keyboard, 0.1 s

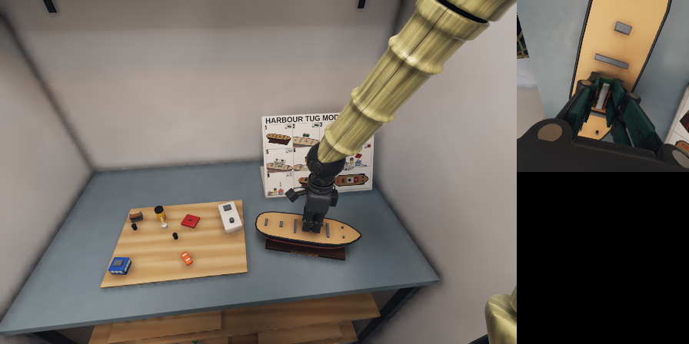R 155 562 431, 0 100 -1, 16 1 99, 21. Camera 659, 0 65 76, 100 0 0

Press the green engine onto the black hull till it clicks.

> s1 x21
